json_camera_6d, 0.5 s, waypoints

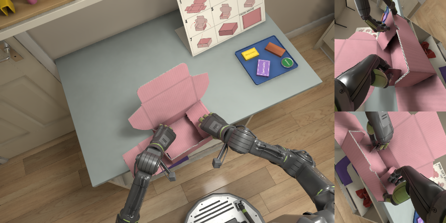R 171 75 970, 18 16 97, -79 -57 24, 41, tips 16 19 124, 21 74 125, 5 76 125, -12 72 122, -27 72 110. L -14 107 1012, -18 1 98, -69 71 -14, 0, tips 15 -49 119, 19 -60 125, 4 -57 124, -12 -53 121, -28 -56 109. Base. Camera 1867, -9 -38 -92
{"right": {"position": [0.171, 0.075, 0.970], "rotation": [-0.589, 0.808, -0.023, -0.788, -0.568, 0.238], "gripper": 0.041, "thumb": [0.016, 0.019, 0.124], "index": [0.021, 0.074, 0.125], "middle": [0.005, 0.076, 0.125], "ring": [-0.012, 0.072, 0.122], "little": [-0.027, 0.072, 0.110]}, "left": {"position": [-0.014, 0.107, 1.012], "rotation": [0.704, 0.700, 0.124, -0.686, 0.715, -0.136], "gripper": 0.000, "thumb": [0.015, -0.049, 0.119], "index": [0.019, -0.060, 0.125], "middle": [0.004, -0.057, 0.124], "ring": [-0.012, -0.053, 0.121], "little": [-0.028, -0.056, 0.109]}, "base": [0.000, 0.000, 0.000]}

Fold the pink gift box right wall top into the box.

{"right": {"position": [0.180, 0.076, 0.984], "rotation": [-0.610, 0.790, -0.065, -0.777, -0.579, 0.248], "gripper": 0.039, "thumb": [0.016, 0.020, 0.124], "index": [0.021, 0.075, 0.125], "middle": [0.004, 0.074, 0.125], "ring": [-0.013, 0.070, 0.122], "little": [-0.027, 0.072, 0.110]}, "left": {"position": [-0.014, 0.115, 1.026], "rotation": [0.699, 0.707, 0.106, -0.690, 0.706, -0.162], "gripper": 0.000, "thumb": [0.020, -0.074, 0.102], "index": [0.020, -0.038, 0.115], "middle": [0.004, -0.048, 0.120], "ring": [-0.012, -0.049, 0.119], "little": [-0.028, -0.056, 0.110]}, "base": [0.000, 0.000, 0.000]}
